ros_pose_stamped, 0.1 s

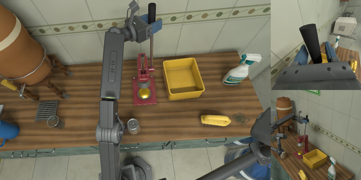R 548 -327 1382, 32 -94 -8, -94 -33 13, 52. Camera 62 -164 1809, 45 -4 -89, -24 -97 -7
pose: {position: {x: 0.5480, y: -0.3266, z: 1.3816}, orientation: {x: 0.623, y: -0.387, z: 0.526, w: 0.430}}
gripper: {position: 0.0519}

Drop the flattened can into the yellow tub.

pose: {position: {x: 0.5398, y: -0.3046, z: 1.3823}, orientation: {x: 0.623, y: -0.387, z: 0.527, w: 0.430}}
gripper: {position: 0.0919}
